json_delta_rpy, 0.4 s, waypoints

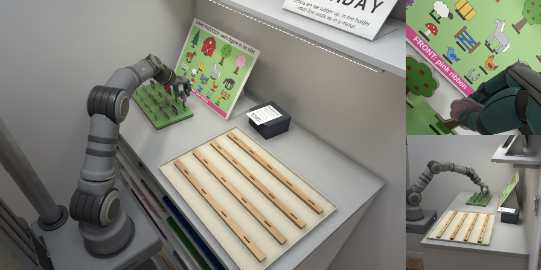R 539 314 91, 9 -2 -100, 99 -5 9, 0, tips 13 34 104, 18 45 105, 4 45 106. Base. Camera 36 -516 769, 43 59 -68, 80 -59 -1

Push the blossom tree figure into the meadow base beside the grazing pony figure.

{"arm": {"position": {"x": 0.3, "y": 0.5, "z": -2.5}, "rotation": {"roll": 0.0, "pitch": -0.1, "yaw": 0.2}, "thumb": {"thumb_x": 1.8, "thumb_y": 13.8, "thumb_z": -5.3}, "index": {"index_x": -1.1, "index_y": -8.0, "index_z": -3.5}, "middle": {"middle_x": 0.1, "middle_y": -5.1, "middle_z": -2.6}}, "base": {"forward": 0.0, "left": -1.1, "turn_left": 0.0}}
